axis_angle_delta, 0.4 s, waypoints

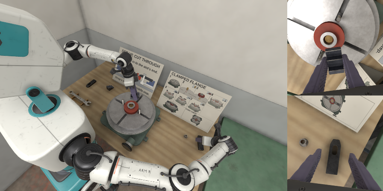R 567 -578 55, 36 20 -91, 48 -88 0, 68. L 464 -94 223, 7 -23 -97, 78 62 -9, 36. Base. Camera 59 -430 862, 53 36 -77, 61 -79 6

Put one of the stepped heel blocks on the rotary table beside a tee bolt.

right position: 0.0 0.0 0.0; rotation: 0.77 -0.59 0.24 0.1
left position: -2.0 -9.8 -0.5; rotation: -0.25 -0.24 -0.94 29.1; gripper: 2.6
base: 0.0 0.0 0.0
